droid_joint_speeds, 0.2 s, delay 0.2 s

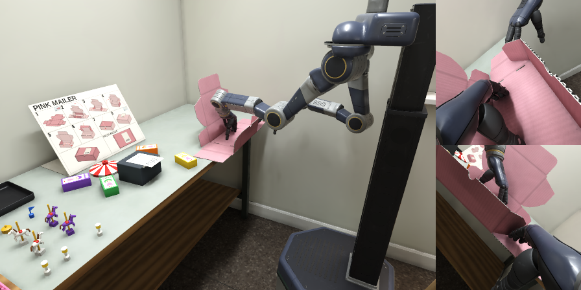R joints 12 -8 7 101 44 -50 -53, 470 -217 782, 34 12 -93, 88 31 36, 96, tips 15 -12 123, 21 105 125, 4 106 126, -13 107 122, -28 103 103. L joints -18 50 10 40 29 -77 -75, 583 -38 795, 2 -2 -100, -14 99 -2, 93, tips 14 9 124, 21 -98 126, 4 -101 124, -12 -101 122, -27 -99 105. Torso joints 572. Base. Camera -26 1152 1324, 46 -79 -41, -87 -49 -2

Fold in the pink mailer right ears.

[-0.08, 0.05, -0.11, -0.04, -0.14, 0.11, 0.18, 0.00, 0.000, 0.006, 0.002, 0.000, 0.000, 0.000, 0.000, -0.006, 0.000, 0.000, -0.006, -0.001, 0.000, 0.000, 0.000, -0.01, 0.00, 0.00, 0.09, 0.00, -0.05, 0.04, 0.04, 0.000, 0.000, 0.000, 0.000, 0.000, 0.000, 0.000, 0.000, 0.000, 0.000, 0.000, 0.000, 0.000, 0.000, 0.000, 0.000, 0.000, 0.000, 0.00]
